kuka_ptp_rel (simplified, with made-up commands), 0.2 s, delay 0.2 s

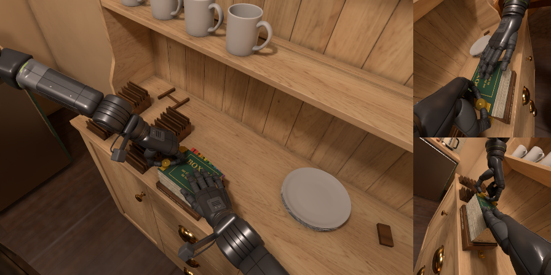R joints 100 68 -117 130 -124 22 -153, 393 -148 64, 18 21 -96, 59 76 27, 30, tips 56 104 74, 27 144 96, 4 154 102, -18 145 97, -40 123 85. L joints 111 30 -114 111 80 -39 35, 436 3 108, 0 0 -100, -59 81 0, 10, tips 18 -30 106, 18 -64 108, 7 -45 63, -10 -42 56, -22 -42 51. Torso joints 306. Base. Camera 120 -296 726, 57 31 -76, 51 -86 3

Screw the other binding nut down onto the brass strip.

R: PTP_REL {A1 0.22, A2 0.06, A3 -0.05, A4 0.05, A5 0.27, A6 0.03, A7 -0.17}
R: GRIP(15.0)
R: SET_index({index_x 0.4, index_y -0.3, index_z 1.0})
L: PTP_REL {A1 -9.49, A2 -0.28, A3 12.05, A4 -6.56, A5 8.65, A6 -11.57, A7 -25.02}
L: GRIP(0.0)
L: SET_thumb({thumb_x -0.6, thumb_y 2.1, thumb_z 0.1})
L: SET_index({index_x -0.1, index_y -1.5, index_z 1.2})
SET_torso({t1 -0.8})
